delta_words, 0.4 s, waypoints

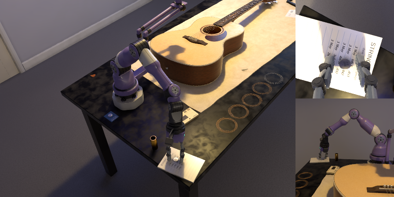R -16 910 670, -9 92 -38, -97 0 24, 34. Camera 934, -9 66 74, 99 13 0

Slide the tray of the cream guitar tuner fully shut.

R left 1 up 22 away 8
